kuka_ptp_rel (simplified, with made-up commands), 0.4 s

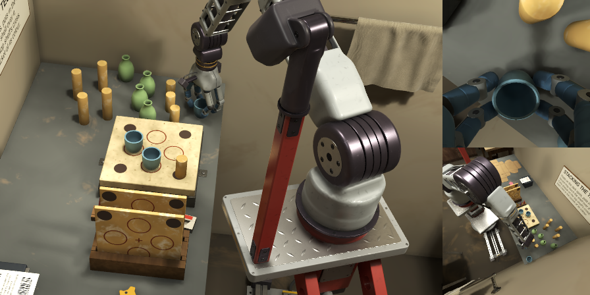R joints -11 62 90 0 29 -15, 818 119 794, 0 0 -100, 90 44 0, 36, tips 19 -26 147, 18 26 147, -18 27 147, -18 -27 146. Torso joints 511. Base. Camera -536 567 2054, 66 -26 -70, -27 -96 9

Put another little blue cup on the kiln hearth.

GRIP(21.1)
SET_thumb({thumb_x 0.0, thumb_y 6.2, thumb_z 0.0})
SET_index({index_x 0.0, index_y -5.7, index_z 0.0})
SET_middle({middle_x 0.0, middle_y -5.9, middle_z 0.0})
SET_ring({ring_x 0.0, ring_y 4.7, ring_z 0.0})
